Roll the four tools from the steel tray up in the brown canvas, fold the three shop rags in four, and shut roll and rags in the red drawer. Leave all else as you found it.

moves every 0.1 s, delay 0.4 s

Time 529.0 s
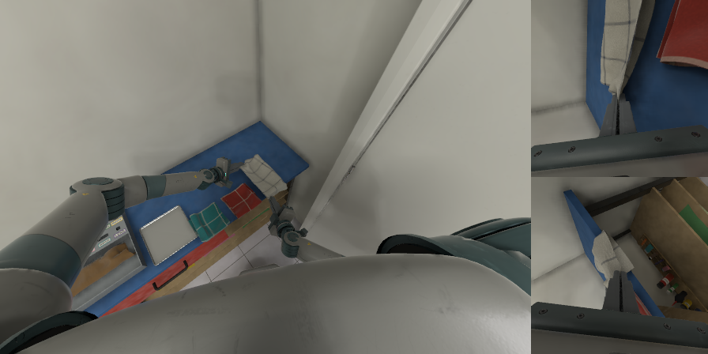C558 R508702345476544587453573450002e596650247 L470702394549556568482582446002e395609299 E488558

R505489503497504502500 L508486505498497500500
R507485505496506504500 L511481507497496500500
R508483506495507504500 L512479508496496500500
R508482506495507505500 L511479508496496500500
R508482506495507504500 L511478508496496500500
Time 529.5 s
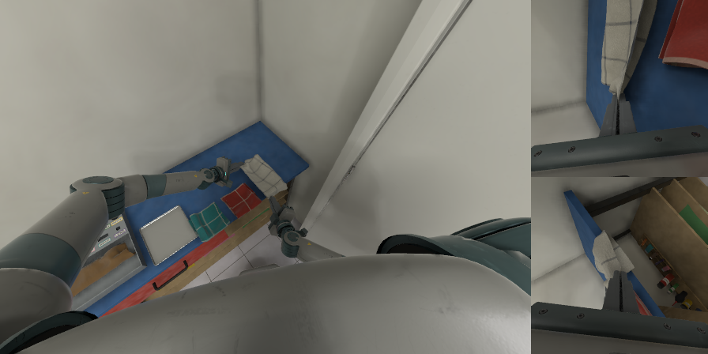C558 R508702345477544587452572450002e596650247 L471701394548556568482582445002e395609300 E488558

R507482506496507505500 L510479508497496500500
R507482507496507505500 L511478508497496500500
R508482506496507505500e499500508 L511479508497496500500
R508483507495507505500e499500509 L513479509496496500500
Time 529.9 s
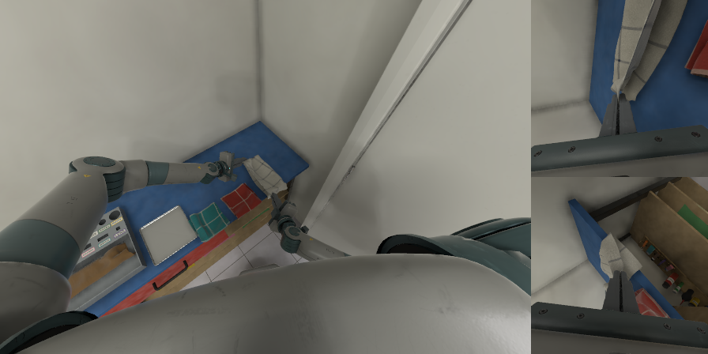C558 R510697347481548586445567450002e596649247 L475695397546558567485580441002e398599308 E488558

R511487508496509505500e497501507 L516484511497496500500
R513491510496510506500e494502504 L519489514497496500500
R514495511497512507500 L523494515498496500500
R515496512497512507500 L524495517498496500500
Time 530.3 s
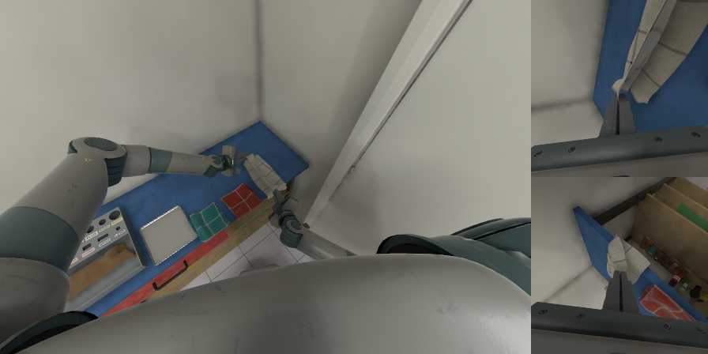C558 R513692349485551585438562452002e596650248 L478689399543560567488578438002e401590314 E488558

R516497512497512507500 L525496517
R517498512497512508500 L525496517499497500500
R516497513497512508500 L525497517499497500500
R516498513497513508500 L525497517499496500500
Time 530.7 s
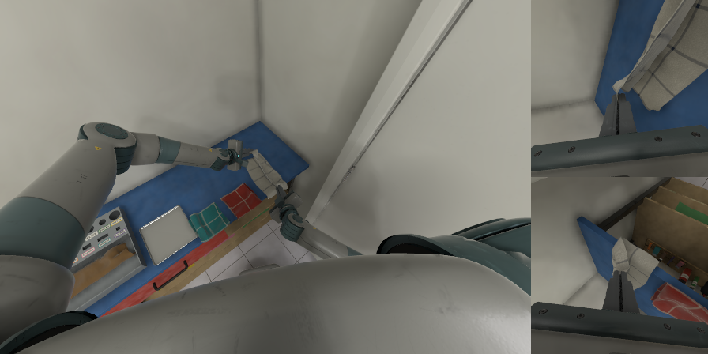C558 R517689352490554584429555456002e595650249 L484686404540562567491576435002e409584319 E488558

R516498512497513507500 L524496517498496500500
R516499512497512507500 L524497516498496500500
R512504509498509505500 L519504513
R509509506 L514511508
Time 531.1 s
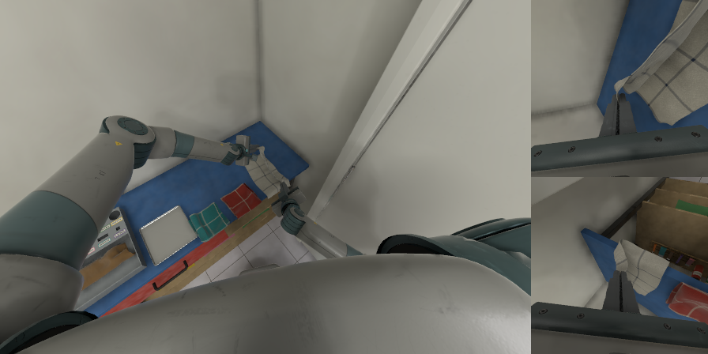C558 R522688357496556583420548464002e592651249 L492685409538563567493575434002e419583323 E488558

R504509502 L507512504
R502506500
L500503499
hold
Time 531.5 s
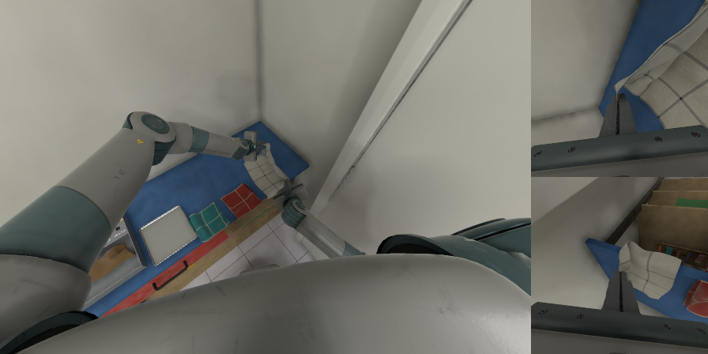C558 R526689360502559581413541472002e589652249 L498686414536565567495573432002e431582325 E488558

hold
hold
hold
hold
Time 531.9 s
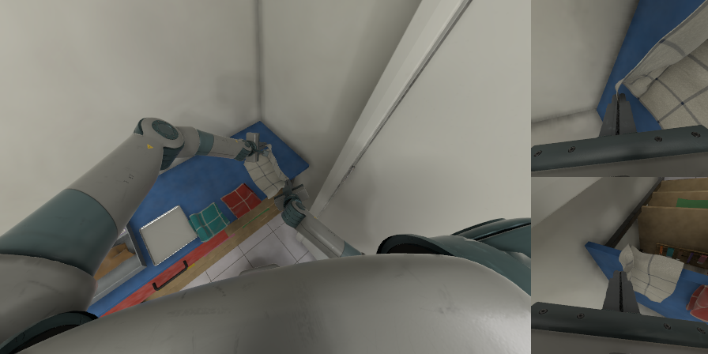C558 R527691361503559581413541474002e588652249 L500689415535565568495573432002e435585324 E488558

R499498499
L499499498
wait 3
R494500495501496498500 L494500495501501500500
R490502492502492495500 L489502492
R486504488503489493500 L485503489502502500500
R485505487504488493500e512496502 L483504488502503499500
